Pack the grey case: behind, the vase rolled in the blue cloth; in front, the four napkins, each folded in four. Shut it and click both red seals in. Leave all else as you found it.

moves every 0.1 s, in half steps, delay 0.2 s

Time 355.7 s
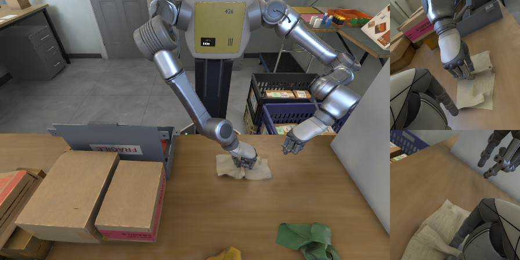C544 R547665371500600500599500490001t517538633i518563633m507547575r489544567e471552405 L590643373500600500591500541016t515472634i516426635m507453580r489456571e659601456

Rt500499500i500502501m500501499r500501499
Ri500502501m500500501r500500501
Rt499499501m500500503r500500502
Rt500502500i500499500r500500502
Rt500507499i500495499m499500500r500501500
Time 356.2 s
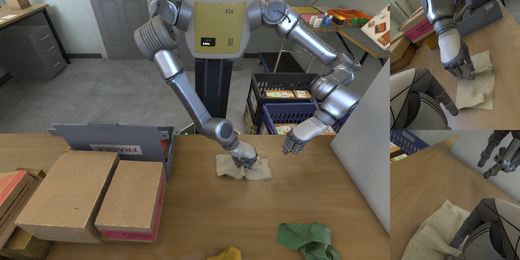C544 R547665371500600500600500490003t516537633i517565634m507547574r489545566e471552405 L590643373500600500591500541016t515472634i516426635m507453580r489456571e659601456

Rt500511497i501491497m500500497r500501497
Rt501511497i502491497
Rt500511497m500500497r500501497
Rt500510497i501493498m500501497r500501497
Rt500508498
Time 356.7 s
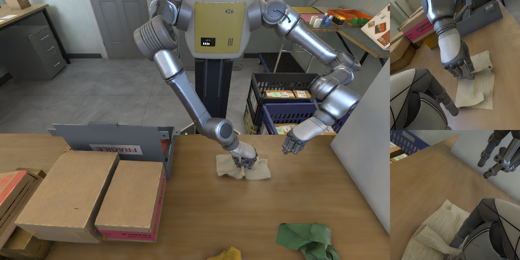C544 R547665371500600500600500490000t517542632i518559633m507547571r489546563e471552405 L590643373500600500591500541016t515472634i516426635m507453580r489456571e659601456

Rt500508497i500494498m500501498
Rt500508497
Rt500508497
Rt500508497
Rt500508497i501494498
R498502502t500508497
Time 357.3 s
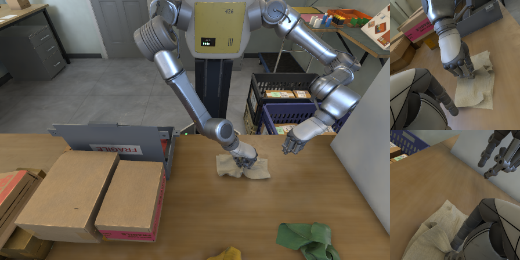C544 R547665371500600500600500490000t517543632i518559633m507548568r489547561e471553405 L590643373500600500591500541016t515472634i516426635m507453580r489456571e659601456

R498498502t500508497
R498492504t500508497
R498482504t500508497
R498474502t500508497
R498466502t500508497
R498462502t500508497
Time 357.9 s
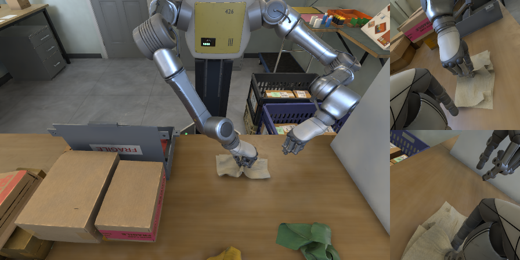C544 R547662371500600500600500490000t517543632i518559633m507548568r489547561e470550405 L590643373500600500591500541016t515472634i516426635m507453580r489456571e659601456

R496458502t500508497
R496452504t500508497
R496446506t500508498
R494440508t500508498
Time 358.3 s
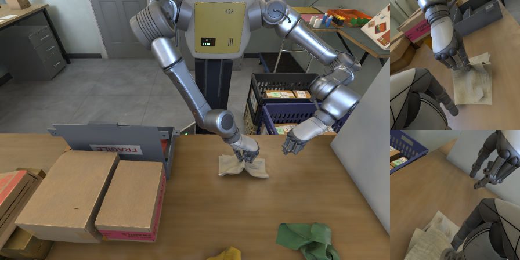C544 R547653371500600500599500490000t517543632i518559633m507548568r489547561e470541406 L590643373500600500591500541016t515472634i516426635m507453580r489456571e659601456

R492436510t500508497
R492436512t500509497i501493498
R490438510t500509497
R488446512t500509497
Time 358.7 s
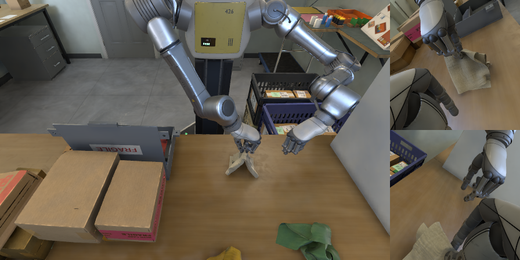C544 R546640373500600500599500490000t517543633i518559633m507548568r489547561e468529409 L590643373500600500591500541016t515472634i516426635m507453580r489456571e659601456

R484452512500498500500t500509497i501492497
R474456512t500509497
R462456514502498500500t500509497
R450458516502498500500t500509497
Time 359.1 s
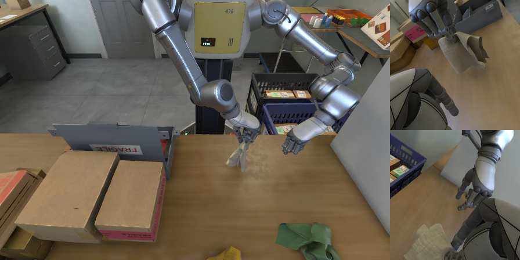C544 R543630375500600499600500491000t517543633i518559633m507548568r489547561e465519412 L591643373500600500591500541016t515472634i516426635m507453580r489456571e659601456

R440460518500498500500t500509497
R434464518500498500500t500509497
R428468516t500509497
R426472516502498500500t500509497
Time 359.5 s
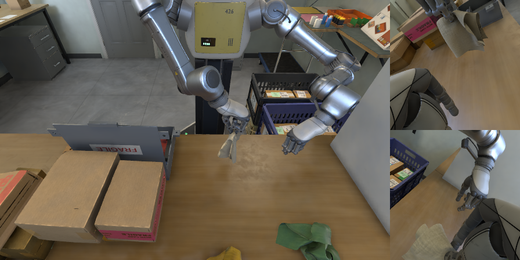C544 R531621378500600500600499492000t517543633i518559633m507548568r489547561e455510417 L590643373500600500591500541016t515472634i516426635m507453580r489456571e659601456

R426478516t500509497
R426484514500498502500t500509497
R424488514t500509497
R422492514502498502500t500509497e450494520
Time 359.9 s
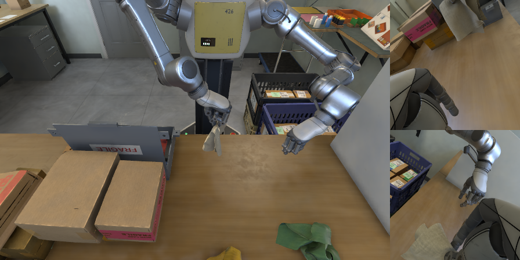C544 R515616382501600500600499493000t517543633i518559633m507548568r489547561e444504423 L590643373500600500591500541016t515472634i516426635m507453580r489456571e659601456

R418494515502498500500t500509497e434508520
R414494513t500509497e422518524
R408496513t500509497e420520530
R406496513t500509497e424522534
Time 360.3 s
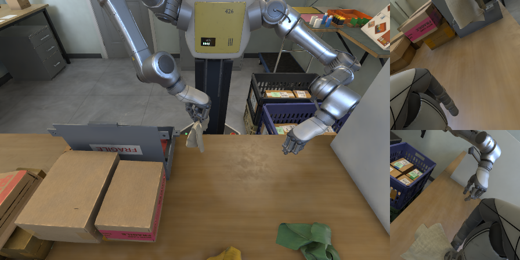C544 R498615384501600500600499494000t517543633i518559633m507548568r489547561e429504429 L590643373500600500591500541016t515472634i516426635m507453580r489456571e659601456

R404496515t500509497e426522538
R404494515502498502500t500509496e430522540
R404496513t500509496e436522540
R404498513t500509497e438526542
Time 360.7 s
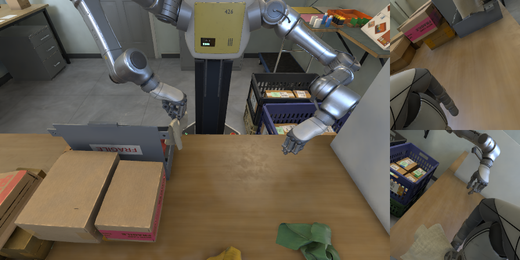C544 R478614387500600500600500495000t517543633i518559633m507548568r489547561e411509439 L590643373500600500591500541016t515472634i516426635m507453580r489456571e659601456

R404496511t500510497e436534546
R406496511t500510497e438540546
R408498511500498500500t500510497e442544546
R410498509t500509496e450544542
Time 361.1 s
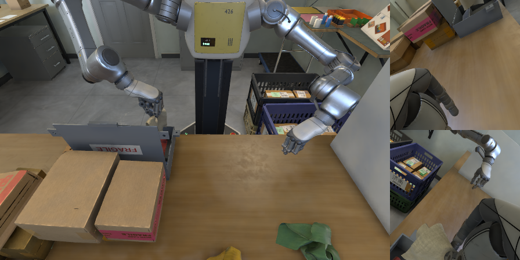C544 R457613390500600500600500495000t517543633i518559633m507548568r489547561e397515450 L590643373500600500591500541016t515472634i516426635m507453580r489456571e659601456

R412498509t500510496e458540540
R414498509t500510496e462540538
R412500509t500510497e466542536
R410500509t500510497e472538532
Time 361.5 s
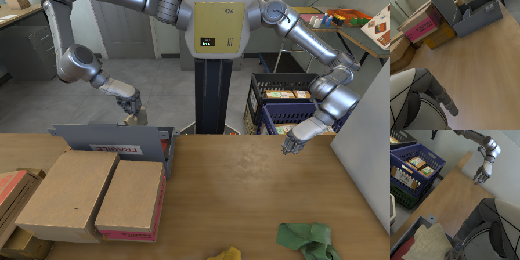C544 R436613392501600500600499496000t517543633i518559633m507548568r489547561e386524461 L590643373500600500591500541016t515472634i516426635m507453580r489456571e659601456

R410498509t500510497e480528526
R412498509t500510496e488514518
R416498509t500510496
R420498508t500510496
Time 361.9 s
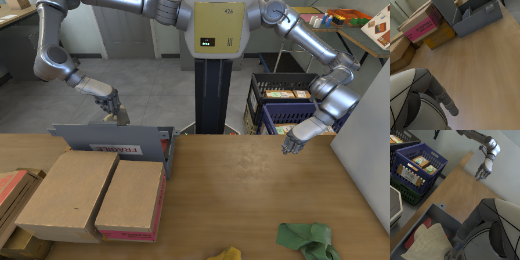C544 R418613393501600500600499496000t517543633i518560634m507548568r489547561e381530468 L590643373500600500591500541016t515472634i516426635m507453580r489456571e659601456

R424498508t500510496
R430498506t500510496
R438498506t500510496
R448500506t500510497
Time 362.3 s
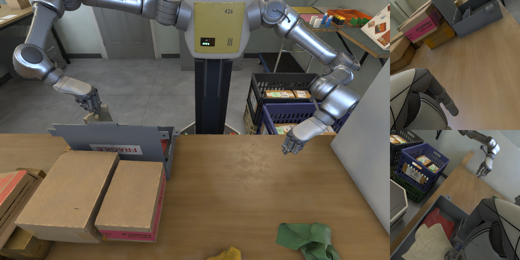C544 R401613395501600500600499496000t517543633i518560634m507548568r489547561e380532471 L590643373500600500591500541016t515472634i516426635m507453580r489456571e659601456

R456502506t500510497
R462506504t500510496
R468514502t500510496
R474518502t500510496
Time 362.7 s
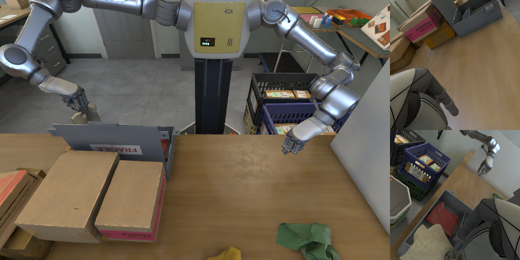C544 R391614396501600500600499496000t517543633i518560634m507548568r489547561e379534471 L590643373500600500591500541016t515472634i516426635m507453580r489456571e659601456

R480518504t500510496
R486516504t500510496
R492512502t500510496
R496506502t500510497
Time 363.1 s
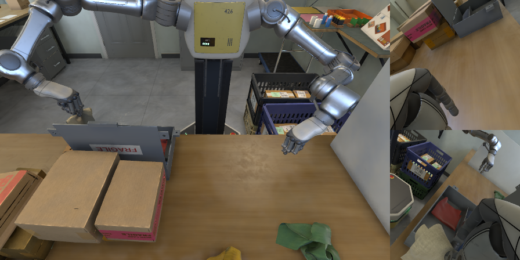C544 R386619396501600500600499496000t517543633i518559633m507548568r489547561e379536469 L590643373500600500591500541016t515472634i516426635m507453580r489456571e659601456

Rt500510497
Rt500510496
Rt500510496
Rt500510496
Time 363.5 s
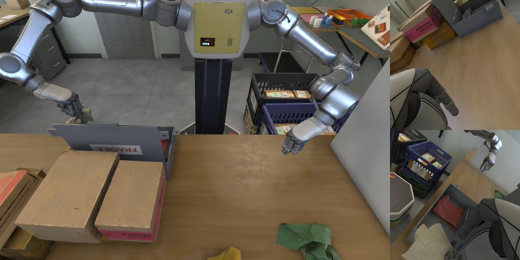C544 R385620396500600500600500496000t517543633i518560634m507548568r489547561e379537469 L590643373500600500591500541016t515472634i516426635m507453580r489456571e659601456

Rt500510496
Rt500510496
R506496502t500510496
Rt500510497
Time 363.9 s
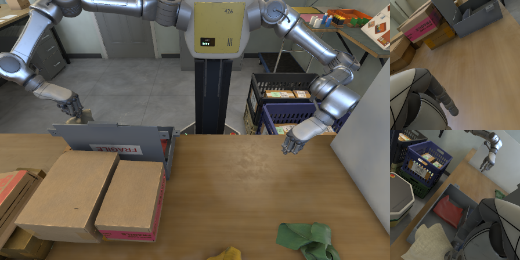C544 R385620396500600500600500496000t517543633i518559633m507548568r489547561e379537469 L590643373500600500591500541016t515472634i516426635m507453580r489456571e659601456

Rt500510497
Rt500510496
Rt500510496
Rt500510496
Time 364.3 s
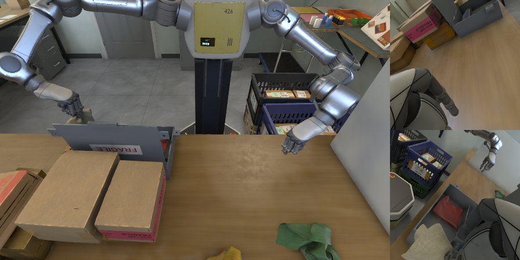C544 R385620396500600500600500496000t517543633i518560634m507548568r489547561e379536469 L590643373500600500591500541016t515472634i516426635m507453580r489456571e659601456

Rt500510496
Rt500510496
Rt500510496
Rt500510497
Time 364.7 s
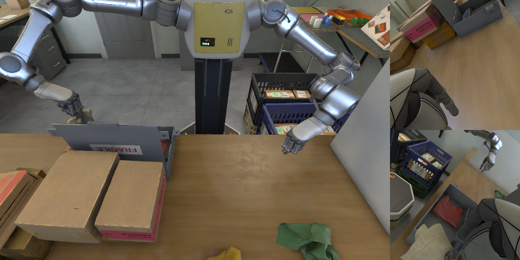C544 R385620396500600500600500496000t517543633i518559633m507548568r489547561e379536469 L590643373500600500591500541016t515472634i516426635m507453580r489456571e659601456

Rt500510497
Rt500510496
Rt500510496
Rt500510496
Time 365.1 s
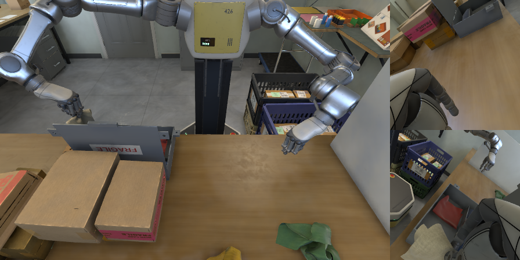C544 R385620396500600500600500496000t517543633i518560634m507548568r489547561e379536469 L590643373500600500591500541016t515472634i516426635m507453580r489456571e659601456

Rt500510496
Rt500510496
Rt500510496
R502498502t500510497
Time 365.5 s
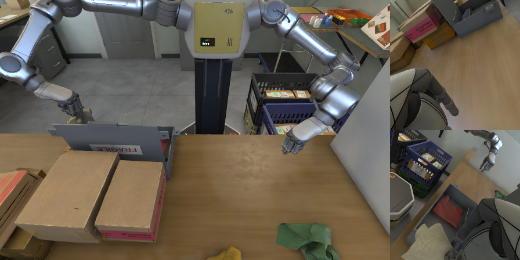C544 R385620396500600500600500496000t517543633i518559633m507548568r489547561e379536469 L590643373500600500591500541016t515472634i516426635m507453580r489456571e659601456

R502504502t500510497
R502510502t500510496
R504516502t500510496
R506520502t500510496
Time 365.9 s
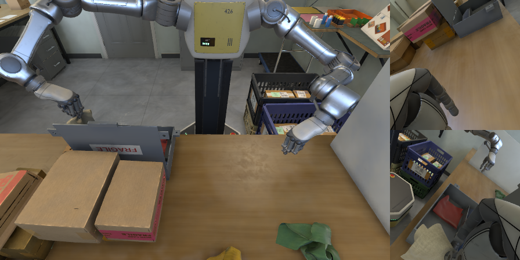C544 R386621396500600500600500496000t517543633i518560634m507548568r489547561e379537469 L590643373500600500591500541016t515472634i516426635m507453580r489456571e659601456

R508522504t500510496
R514522504t500510496
R522522502t500510496
R528520500t500510497
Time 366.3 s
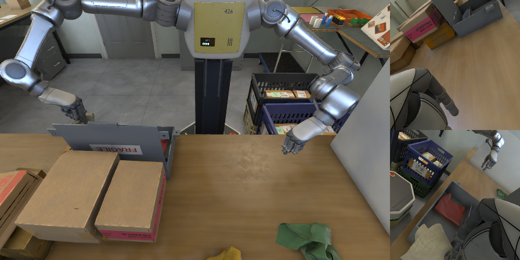C544 R387626396500600500600500496000t517543633i518559633m507548568r489547561e379539468 L590643373500600500591500541016t515472634i516426635m507453580r489456571e659601456

R536516500t500510497
R540516500t500510496
R542516502t500510496
R540516502t500510496
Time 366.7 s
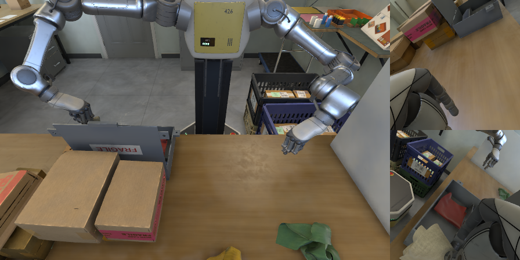C544 R394631396500600500600500496000t517543633i518560634m507548568r489547561e379540467 L590643373500600500591500541016t515472634i516426635m507453580r489456571e659601456

R538518502t500510496
R536518502t500510496
R536518502t500510496
R534518502t500510497
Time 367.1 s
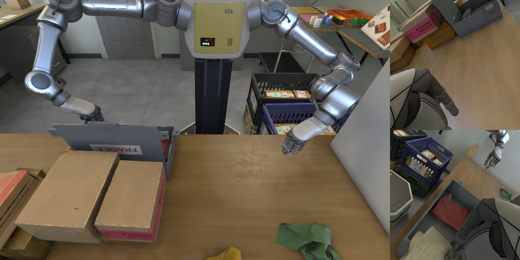C544 R402635396500600500600500496000t517543633i518559633m507548568r489547561e380541466 L590643373500600500591500541016t515472634i516426635m507453580r489456571e659601456

R534518502t500510497
R534518502t500510497
R532520500t500510496e508504482
R528522500t500510496
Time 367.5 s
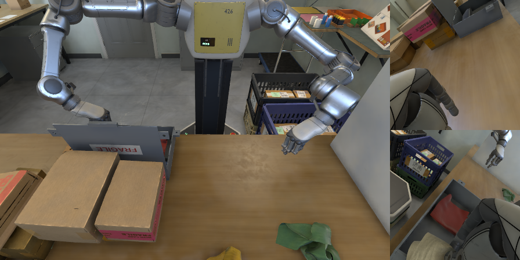C544 R409640395500600500600500496000t517543633i518560634m507548568r489547561e380542464 L590643373500600500591500541016t515472634i516426635m507453580r489456571e659601456

R526522502t500510496
R526522502t500510496
R524522502t500510496
R522524502t500510496
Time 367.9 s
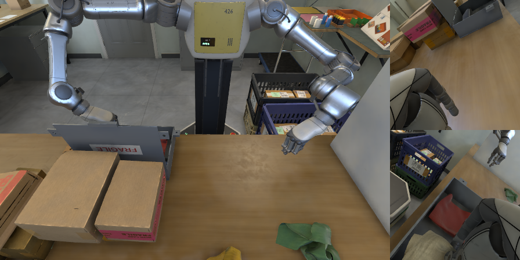C544 R415645395500600500600500496000t517543633i518560634m507548568r489547561e381544460 L590643373500600500591500541016t515472634i516426635m507453580r489456571e659601456

R520528502t500510497
R520530502t500510497
R518530502t500510496
R518528502t500510496
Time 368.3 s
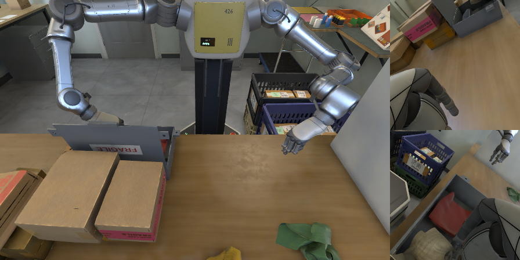C544 R419652395500600500600500496000t517544633i518560634m507548568r489547561e382547458 L590643373500600500591500541016t515472634i516426635m507453580r489456571e659601456

R518524500t500510496
R518522502t500510496
R518520502t500510496
R518518502t500510496
